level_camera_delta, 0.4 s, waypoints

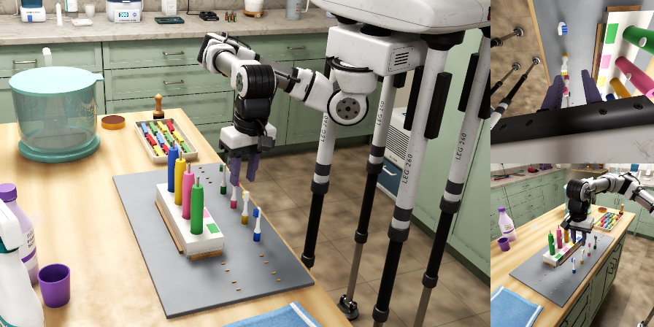R 28 557 1030, -6 99 8, -83 -1 -55, 32. Camera 692, 3 45 89, 100 -6 0

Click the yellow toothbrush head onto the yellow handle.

R511516513489522493500
